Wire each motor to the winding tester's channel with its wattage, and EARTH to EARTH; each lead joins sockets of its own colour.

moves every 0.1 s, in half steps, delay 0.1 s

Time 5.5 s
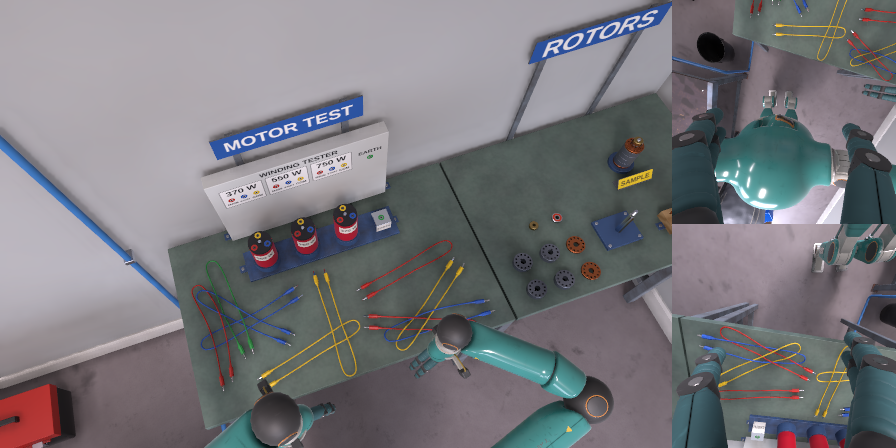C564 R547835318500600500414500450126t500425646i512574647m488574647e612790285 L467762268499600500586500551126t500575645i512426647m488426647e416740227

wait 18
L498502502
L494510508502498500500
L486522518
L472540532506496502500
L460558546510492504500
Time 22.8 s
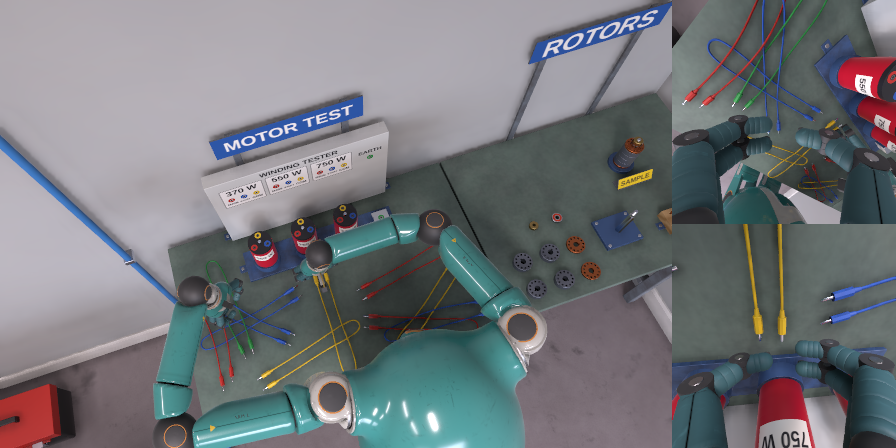C564 R463873387485598516406491466022t500480629i512519630m488519630e545812393 L414840352515598516545479587022t500520630i512481630m488481630e403788268

R502526494500506500500
R502540488500510500500
R504544482502510500500
R504544484502506500500
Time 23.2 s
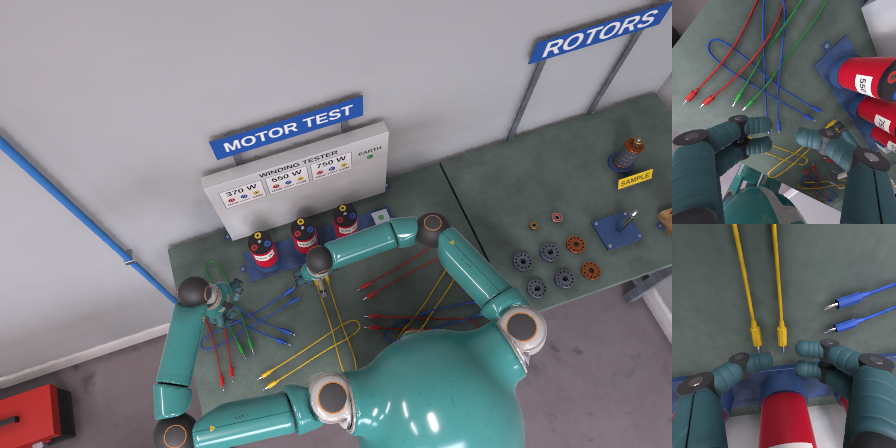C564 R463879385486598517405492471022t500480629i512519630m488519630e544814392 L414840352515598516545479587022t500520630i512481630m488481630e403788268

R500538494
R498530502
R498524504
R498516504
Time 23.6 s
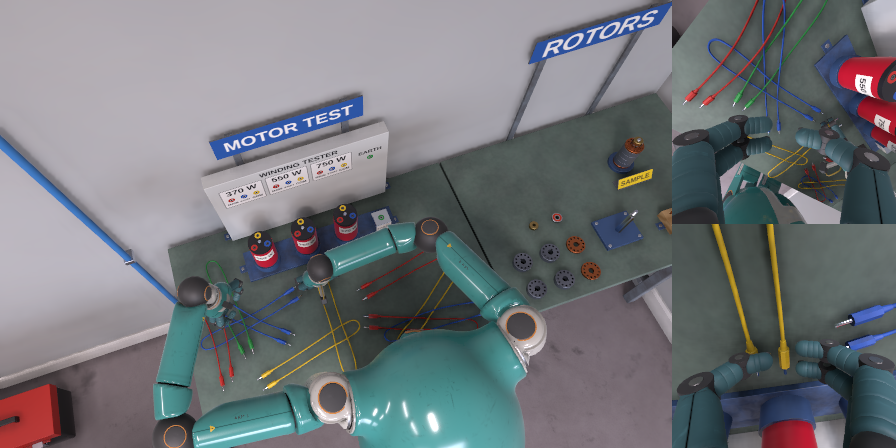C564 R463886384486597518404492472020t500481628i512519630m488519630e543819391 L414839352515598516545479587022t500520630i512481630m488481630e403788268

R500514504t500498502
Rt500497503
R502510502t500496504
R502508502
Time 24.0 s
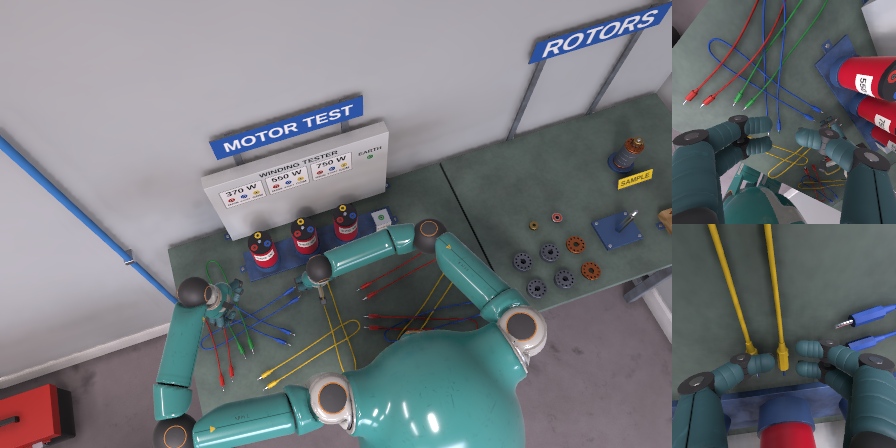C564 R463886384487597518404492472020t500482627i512519630m488519630e543820390 L414840352515598516545479587022t500520630i512481630m488481630e403788268

Rt500495504
R502506504t500495504
R502502504t500495504
R502500504t500496504
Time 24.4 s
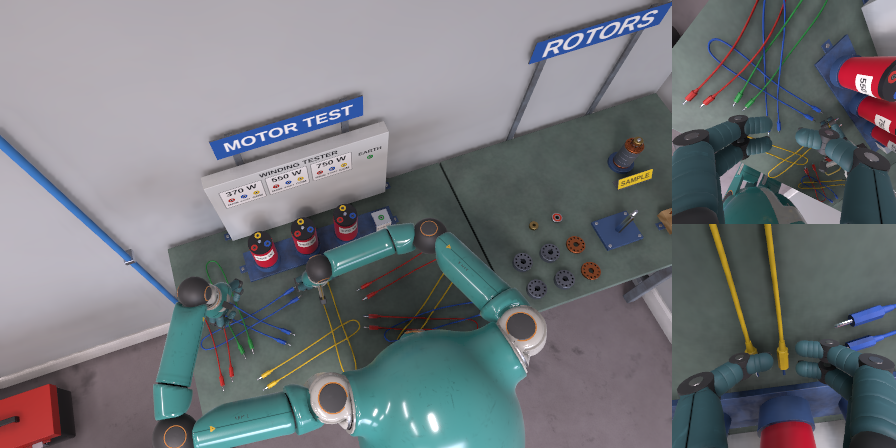C564 R463886384487597518404493472021t500480629i512519630m488519630e543819390 L414840352515598516545479587022t500520630i512481630m488481630e403788268

R500504504
hold
R500506502t500498502
R500508502
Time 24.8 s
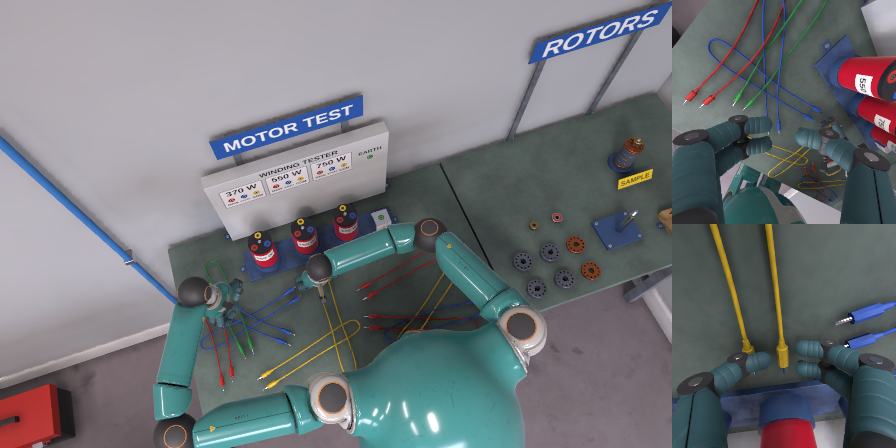C564 R463886384487597518404492472023t500478631i512519630m488519630e543819391 L414839352515598516545479587022t500520630i512481630m488481630e403788268

R498510500t500499501
R496510500
R494510498
R492510496t500499501
R490510494
